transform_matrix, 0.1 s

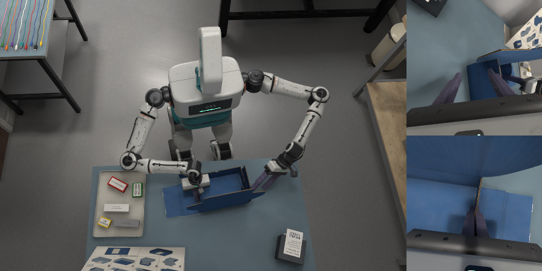R 484 -132 18, 33 -1 -94, -2 -100 0, 2. L 517 165 118, 35 -60 -72, 0 -77 64, 75. Base. Camera 814 -216 1654, -37 11 -92, 22 98 2
right matrix: 0.944 -0.023 0.328 0.484 -0.023 -1.000 -0.005 -0.132 0.328 -0.003 -0.945 0.018; gripper: 0.002
left matrix: 0.936 0.000 0.352 0.517 0.225 -0.768 -0.599 0.165 0.270 0.640 -0.719 0.118; gripper: 0.075
base: 0.000 0.000 0.000

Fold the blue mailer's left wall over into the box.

right matrix: 0.951 -0.006 0.311 0.482 -0.007 -1.000 0.003 -0.130 0.311 -0.005 -0.951 0.008; gripper: 0.000
left matrix: 0.904 0.000 0.427 0.524 0.274 -0.766 -0.581 0.131 0.327 0.643 -0.693 0.108; gripper: 0.071
